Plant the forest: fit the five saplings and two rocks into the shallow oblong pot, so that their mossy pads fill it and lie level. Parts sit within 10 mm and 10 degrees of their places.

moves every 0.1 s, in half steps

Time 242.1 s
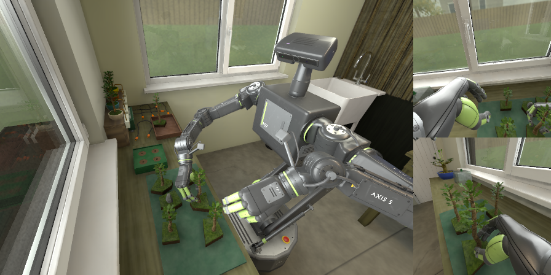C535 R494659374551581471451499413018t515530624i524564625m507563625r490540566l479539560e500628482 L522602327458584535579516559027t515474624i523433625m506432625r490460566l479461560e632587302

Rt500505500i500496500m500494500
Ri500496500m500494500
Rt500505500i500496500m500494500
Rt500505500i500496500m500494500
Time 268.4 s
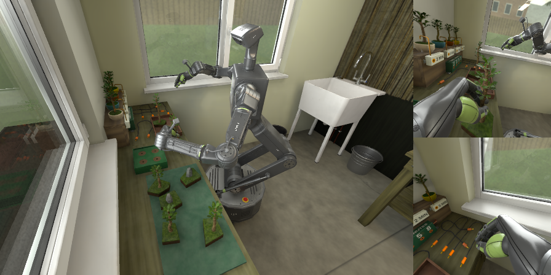C535 R449621590447580472451499587000t516543624i524553625m506550625r490541561l479540555e526609641 L463648469548564560568516428002t515462624i523446624m505443625r490457556l478458551e525624397

L504528498t498486495i499504498
L503520501
L501514502
L500508500i499502500
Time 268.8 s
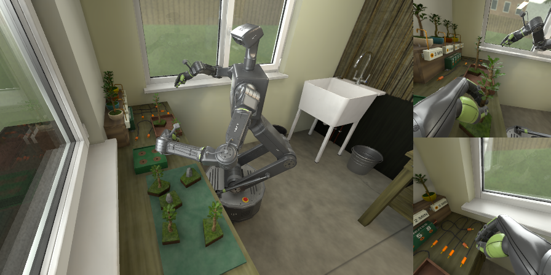C535 R449621590447580472451499587000t516543624i524553625m506550625r490541561l479540555e526609641 L463653469548565559567517428002t515462624i523447623m506443624r490457556l478458551e525626398

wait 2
Lt498489496m500509496
Lt499496499i500501500m500503499
Lt500501500i500499500m500499500
Lt500503500i500497500m499497500
Lt499505500i500495500m500495500
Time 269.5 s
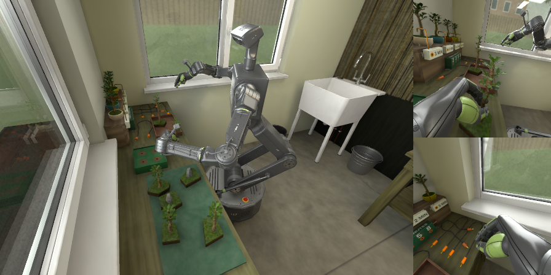C535 R449621590447580472451499587000t516543624i524553625m506550625r490541561l479540555e526609641 L463654468548565559567516428007t515465624i523444624m506441625r490457556l478458551e525626398

Lt499511499i501487500m500489500r500502504l500502504
Lt500510500i501488501m500492501r500501503l500501503
Lt500506500i501492501r500502507l501502506
Li500498501r500500504l501500503
